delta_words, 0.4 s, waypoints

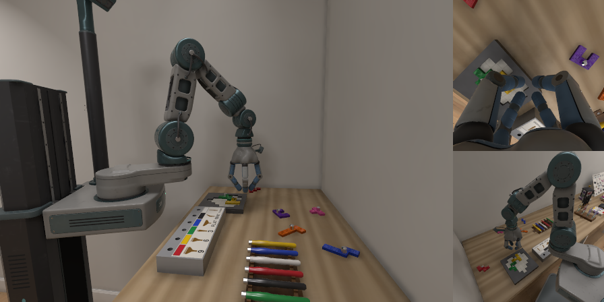R 66 254 841, 0 100 0, -7 0 -100, 25, tips 0 -22 158, 22 0 157, 0 22 157, -22 0 158. Base. Camera 340, 0 13 99, 100 3 0

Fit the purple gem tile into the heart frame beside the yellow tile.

R right 109 down 14 near 74 ccw 18 close 1t500500500i500500500m500500500r500500500 B500500500
